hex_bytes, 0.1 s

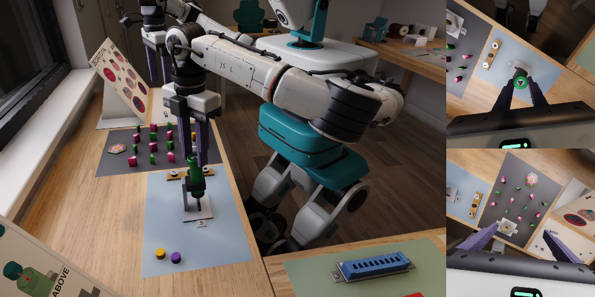R -206 325 908, 0 100 0, -50 0 86, 128. L -68 375 548, 0 100 0, 76 0 -65, 39. Base. Camera 541, 0 54 84, 100 1 0

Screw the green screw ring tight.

8008008008008008000007FD7FB8028017FFAA9C67800800800
